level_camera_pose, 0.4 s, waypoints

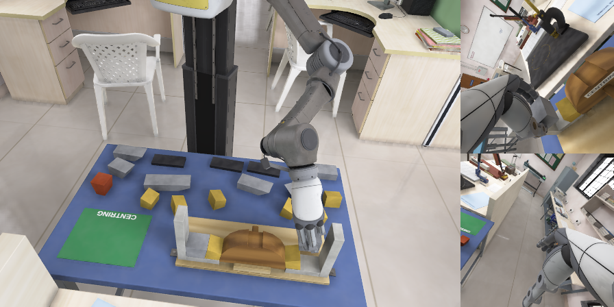R -646 304 985, 0 100 0, -39 0 -92, 104, tips 9 -10 133, 25 112 135, 7 113 135, -11 113 131. L 216 659 463, 34 94 -3, 9 0 100, 42, tips 14 -20 134, 26 -78 136, 7 -78 136, -11 -47 61. Base. Camera 799, 3 66 75, 100 -4 0
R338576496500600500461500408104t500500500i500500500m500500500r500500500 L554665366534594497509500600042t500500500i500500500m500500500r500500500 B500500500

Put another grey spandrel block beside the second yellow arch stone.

L558672363534594496510501599027t502477495i499511498m499512497r500501500
